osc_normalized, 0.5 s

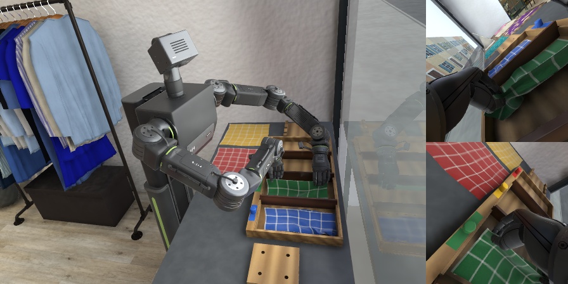R 345 141 59, 6 -23 -97, -25 94 -24, 2, tips 13 39 102, 18 51 104, 3 55 105, -11 51 103, -23 52 92. L 518 179 56, 6 -23 -97, -25 94 -24, 1, tips 12 -27 104, 19 -38 104, 4 -43 104, -10 -38 103, -23 -40 92. Base. Camera 734 -788 844, -50 71 -49, 85 50 -15

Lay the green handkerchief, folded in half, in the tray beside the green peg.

[-0.023, 0.056, -0.064, 0.000, 0.000, 0.000, 0.99, 0.000, 0.000, 0.000, 0.000, 0.000, 0.000, 0.000, 0.000, 0.000, 0.000, 0.000, 0.000, 0.000, 0.000, 0.000, -0.021, 0.071, -0.067, 0.000, 0.000, 0.000, 1.00, 0.000, 0.000, 0.000, 0.000, 0.000, 0.000, 0.000, 0.000, 0.000, 0.000, 0.000, 0.000, 0.000, 0.000, 0.000, 0.000, 0.000, 0.000]
